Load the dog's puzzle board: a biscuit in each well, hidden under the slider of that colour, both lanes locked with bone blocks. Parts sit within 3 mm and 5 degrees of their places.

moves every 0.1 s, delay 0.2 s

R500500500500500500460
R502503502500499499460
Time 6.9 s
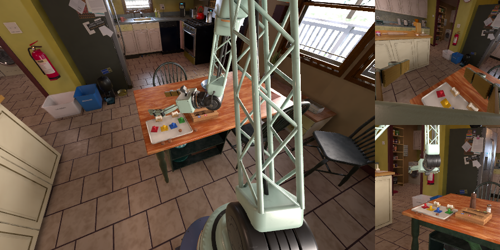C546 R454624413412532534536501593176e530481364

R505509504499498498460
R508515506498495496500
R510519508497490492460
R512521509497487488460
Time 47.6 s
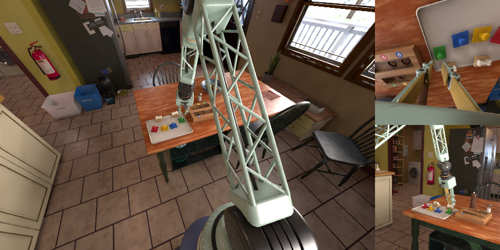C546 R486686464492592539400492499031e506503380

R468508467507502495500
R476512476503500496500
R486513487500499498500
R493510495
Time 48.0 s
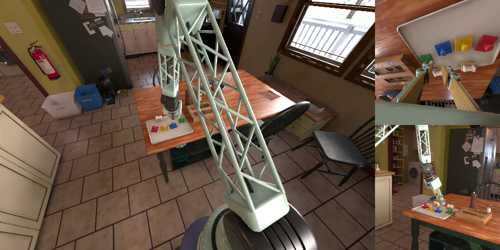C546 R471687450501586551400498505031e486503373

hold
hold
hold
hold
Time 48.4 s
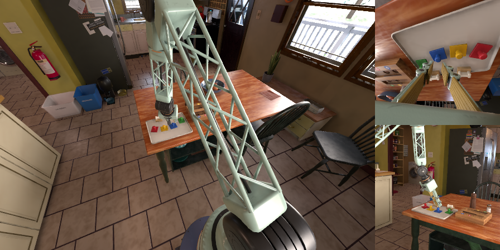C546 R467691446502585552400500504031e480506373

hold
hold
hold
R501505500500500500505
R501510501
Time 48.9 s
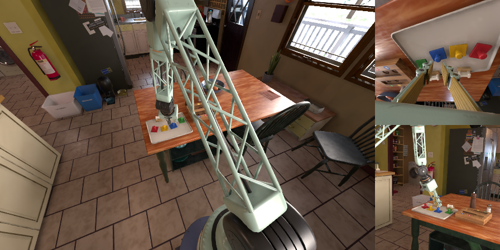C546 R467691446502586551400500504031e481505373

R501515501
R500515500
R500512500
R500509500
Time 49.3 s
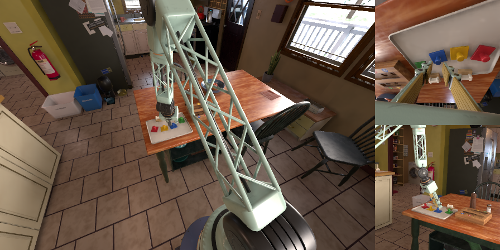C546 R467696446502586551400500504036e480508375

R500505500
hold
hold
hold
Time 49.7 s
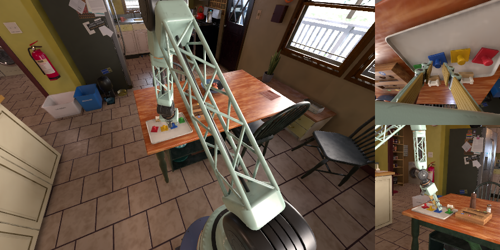C546 R467699446502586552400500504036e479512377

R500500500500500500485
hold
hold
hold
hold
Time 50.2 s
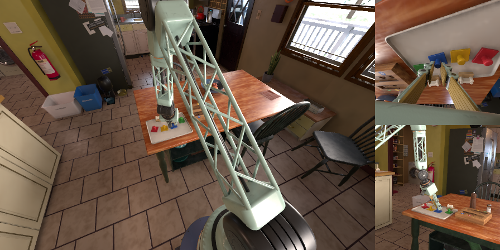C546 R467699446502586552400500504022e479512377

hold
R500493500
R501485500
R504475501
R508470504
R517470509
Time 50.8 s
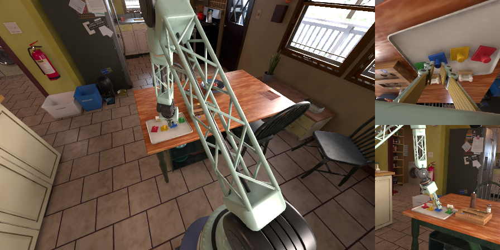C546 R468695446502586552400500504022e480509376

R526475512499501500500
R536485518499502500500
R543491521500503500500
R549496524
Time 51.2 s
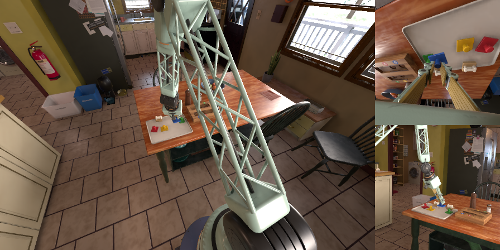C546 R476684450502586551400500505022e488500371

R551499524500503500500
R552500524
R552501525501503499500
R552500525501503499500
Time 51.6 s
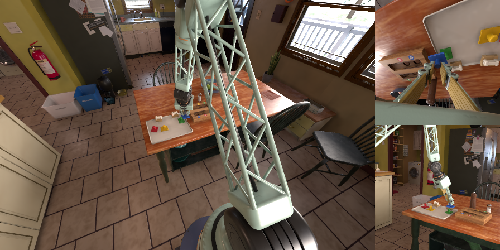C546 R496682460503586550400499508022e503499376

R552500525501503499500
R552499525501503500500
R552500524501503500500
R552501524501503499500
